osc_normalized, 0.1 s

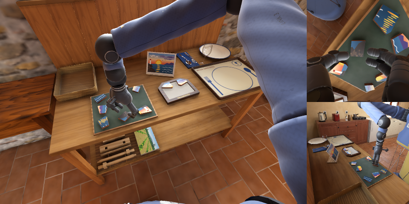R 584 120 50, 4 2 -100, 56 83 4, 45, tips 0 -34 159, 15 33 161, -15 33 161. Camera 135 -5 626, 66 -4 -75, -5 -100 0

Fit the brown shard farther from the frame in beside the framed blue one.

[-0.004, 0.003, -0.006, -0.009, 0.012, -0.007, 0.41, 0.000, 0.000, 0.000, 0.000, 0.000, 0.000, 0.000, 0.000, 0.000]
